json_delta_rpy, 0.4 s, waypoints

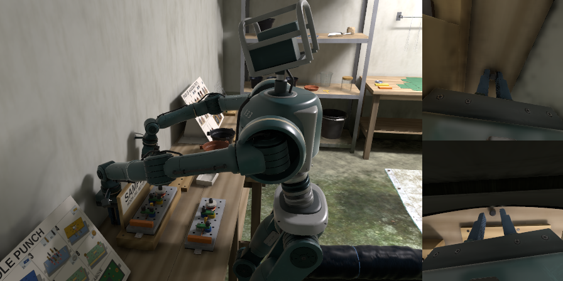R 612 -279 40, 19 3 -98, 16 -99 1, 32. L 597 90 14, 0 0 -100, 100 0 0, 15. Base. Camera 50 1035 781, 17 -90 -40, -98 -18 -2

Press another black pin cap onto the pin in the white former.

{"left": {"position": {"x": 1.0, "y": 0.0, "z": 146.9}, "rotation": {"roll": -0.1, "pitch": 0.0, "yaw": 0.0}, "grip": 0.00}}
